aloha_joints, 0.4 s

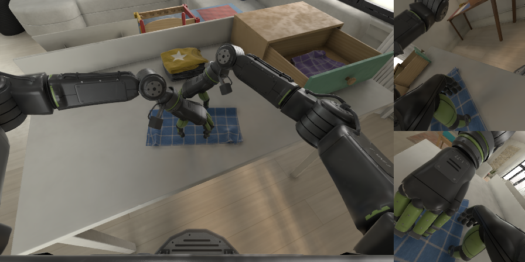R joints 68 13 -67 60 92 -70 -54, 553 12 884, 1 0 -100, -1 100 0, 60, tips 15 9 124, 21 84 125, 4 85 125, -13 85 121, -28 87 109. L joints 85 31 -101 97 103 -44 -32, 442 9 884, 0 0 -100, -2 100 0, 60, tips 15 -9 124, 21 -84 125, 4 -84 126, -12 -85 122, -28 -87 110. Torso joints 418. Base. Head 0 54. Camera 97 0 1378, 59 0 -81, 0 -100 0
[1.479, 0.546, -1.756, 1.689, 1.792, -0.768, -0.559, 0.62, 0.015, -0.009, 0.124, 0.021, -0.084, 0.125, 0.004, -0.084, 0.126, -0.012, -0.085, 0.122, -0.028, -0.087, 0.110, 1.193, 0.230, -1.162, 1.046, 1.599, -1.224, -0.937, 0.63, 0.015, 0.009, 0.124, 0.021, 0.084, 0.125, 0.004, 0.085, 0.125, -0.013, 0.085, 0.121, -0.028, 0.087, 0.109, 0.418, 0.000, 0.000, 0.000, 0.000, 0.942]

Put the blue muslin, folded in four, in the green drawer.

[1.439, 0.530, -1.767, 1.661, 1.760, -0.737, -0.560, 0.62, 0.015, -0.009, 0.124, 0.021, -0.084, 0.125, 0.004, -0.084, 0.126, -0.012, -0.085, 0.122, -0.028, -0.087, 0.110, 1.162, 0.219, -1.167, 1.016, 1.592, -1.213, -0.987, 0.63, 0.015, 0.009, 0.124, 0.021, 0.085, 0.125, 0.004, 0.085, 0.125, -0.013, 0.084, 0.122, -0.028, 0.087, 0.109, 0.418, 0.000, 0.000, 0.000, 0.000, 0.941]
